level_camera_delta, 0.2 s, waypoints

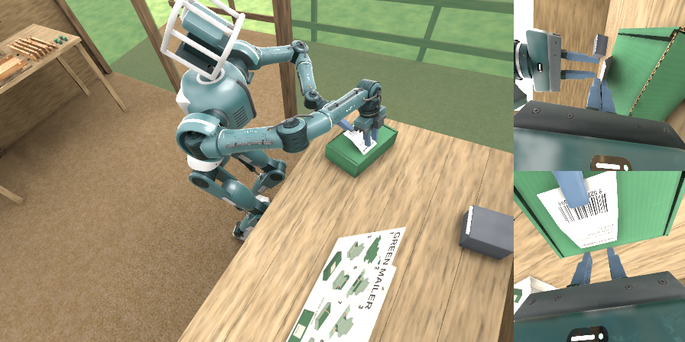R 292 817 683, 16 97 -19, 78 -1 63, 28. L 233 821 753, 63 15 -77, -10 99 12, 0. Base. Camera 1744, -13 80 58, 99 16 0

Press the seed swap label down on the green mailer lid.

R495521504500501500500 L496513505506500505501 B500500500
